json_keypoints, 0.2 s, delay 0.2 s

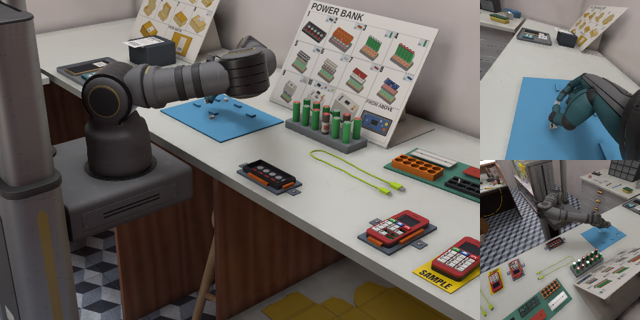R 425 196 47, -41 25 -88, 52 85 0, 4, tips 15 26 91, 16 48 93, 5 36 59. Base. Camera -500 -1088 640, 57 70 -44, 78 -63 0
{"arm": {"points": [473.9, 165.3, 152.0, 418.4, 185.5, 46.9, 430.8, 205.6, 46.9], "thumb": [14.5, 26.0, 90.7], "index": [15.6, 48.2, 92.7], "middle": [5.3, 36.4, 58.5]}, "base": [0.0, 0.0, 0.000]}

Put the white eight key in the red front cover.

{"arm": {"points": [474.0, 166.6, 152.2, 419.3, 188.4, 47.2, 429.8, 205.5, 47.1], "thumb": [15.6, 30.1, 89.3], "index": [16.2, 44.3, 90.8], "middle": [5.3, 36.4, 58.8]}, "base": [0.0, -4.2, 0.000]}
